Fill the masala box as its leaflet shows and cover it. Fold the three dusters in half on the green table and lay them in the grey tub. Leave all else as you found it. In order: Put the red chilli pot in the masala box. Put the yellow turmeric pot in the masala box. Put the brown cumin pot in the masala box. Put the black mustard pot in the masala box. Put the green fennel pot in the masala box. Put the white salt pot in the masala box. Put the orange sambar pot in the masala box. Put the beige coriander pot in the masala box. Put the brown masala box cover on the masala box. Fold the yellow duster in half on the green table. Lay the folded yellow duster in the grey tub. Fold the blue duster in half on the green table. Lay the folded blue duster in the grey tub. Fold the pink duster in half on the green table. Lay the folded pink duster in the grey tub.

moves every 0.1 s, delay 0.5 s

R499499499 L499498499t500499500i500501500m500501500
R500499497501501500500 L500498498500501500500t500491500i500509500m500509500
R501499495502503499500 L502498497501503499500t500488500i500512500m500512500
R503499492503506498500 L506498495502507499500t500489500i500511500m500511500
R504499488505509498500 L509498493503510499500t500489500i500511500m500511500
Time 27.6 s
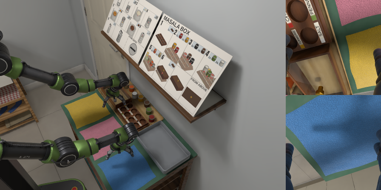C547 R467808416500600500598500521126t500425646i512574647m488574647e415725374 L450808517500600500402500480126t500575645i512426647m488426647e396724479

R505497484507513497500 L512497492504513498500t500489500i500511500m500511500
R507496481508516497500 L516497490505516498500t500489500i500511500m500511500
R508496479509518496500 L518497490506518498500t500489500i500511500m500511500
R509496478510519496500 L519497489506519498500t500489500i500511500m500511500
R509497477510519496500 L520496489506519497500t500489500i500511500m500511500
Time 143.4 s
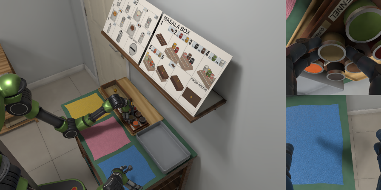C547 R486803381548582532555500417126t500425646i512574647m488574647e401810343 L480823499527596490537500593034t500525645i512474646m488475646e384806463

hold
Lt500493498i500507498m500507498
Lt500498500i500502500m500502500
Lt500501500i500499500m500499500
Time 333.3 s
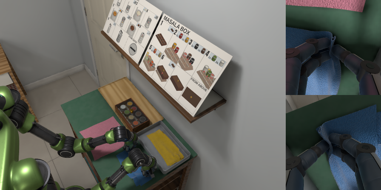C547 R509832401497600498406497465000t500485647i512501647m488502647e429812352 L482832441497600498581504558000t500506646i512487646m488492647e388805428

L499502500
hold
hold
hold
hold
R498503499
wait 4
R499502499
hold
hold
R498499499 L499498500
R498496499 L498495500
R498491499 L498491500
R498487499 L498487500
R497482499 L497482499
R496479498 L496479498
R495475498501501499500 L494476497
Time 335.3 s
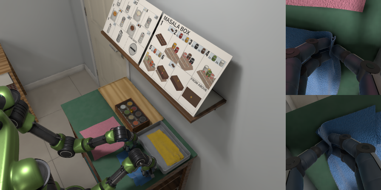C547 R509832400497600498406496465000t500486646i512501647m488501647e429812352 L482832441497600498581504558000t500506646i512487646m488492647e388805428

R494473497501502498500 L494473497501500498500
R493471496502502497500 L493471496502500498500
R492471495502502497500 L492470495503500497500
R492470495502502497500 L491470495503500497500
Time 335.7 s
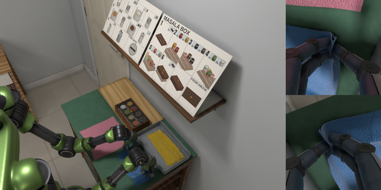C547 R508828400497600498406496465000t500486646i512501647m488501647e429812353 L482828441497600498581504558000t500506646i512488646m488493647e389805428

R492470495502503497500 L492470495502500497500
R493470496502503497500 L493470496502500497500
R494470497502503496500 L494470498502500496500
R496470498502502496500 L496470499503500496500
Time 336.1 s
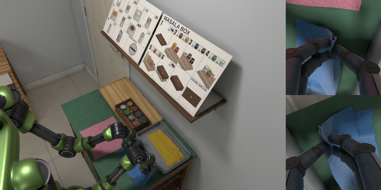C547 R507820399499600499406499467000t500486646i512501647m488501647e430811354 L480820440499600499581502558000t500506646i512488646m488493647e390804428

R498470500502501496500 L498470500503500496500
R500471501502500497500 L500472500503500497500
R502474502502500497500 L501475501502500497500
R502478502502500497500 L502478502502500497500
